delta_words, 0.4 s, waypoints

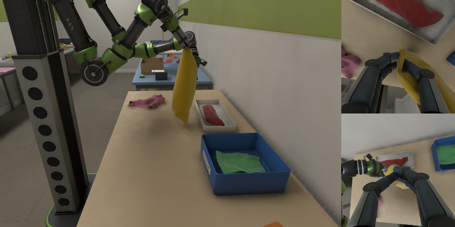R 71 107 996, 60 78 18, 6 18 -98, 0, tips 0 -4 143, 12 -2 144, -12 5 146. L 110 327 1128, -7 99 -10, 36 -7 -93, 0, tips 0 9 145, 12 -4 147, -12 -3 148. Base. Camera 524, 0 40 91, 100 0 0

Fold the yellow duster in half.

R right 9 down 25 near 27 tipnear 4 tipleft 1 open 1t500524485i500483490m500478489 L left 4 up 32 away 34 tipaway 3 cw 6 tipright 10t500471482i500523487m500525486 B500500500
